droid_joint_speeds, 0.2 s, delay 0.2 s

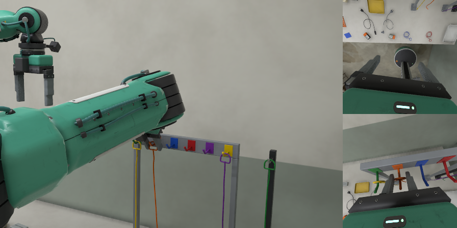R joints 98 -1 -108 50 -104 53 -127, 859 65 1258, 64 9 -77, 16 -99 2, 33. L joints 121 47 -100 102 -67 98 -125, 547 243 1421, 0 0 -100, 0 -100 0, 110. Torso joints 865. Camera -128 -662 1574, 82 55 -17, 56 -83 3

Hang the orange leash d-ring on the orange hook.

[0.00, -0.01, 0.00, -0.01, 0.00, 0.00, 0.00, 0.76, 0.00, 0.00, 0.00, 0.00, 0.00, 0.00, 0.00, 0.00, 0.000]
